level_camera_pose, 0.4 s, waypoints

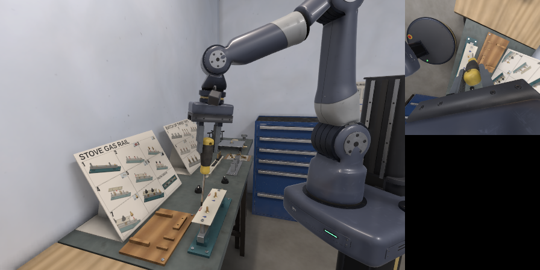R 10 147 537, -10 99 0, -94 -10 -32, 32. Base. Camera 438, 0 20 98, 100 2 0
R503537384490599500406490468032 B500500500

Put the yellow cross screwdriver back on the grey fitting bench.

R512538410464592485407465509000
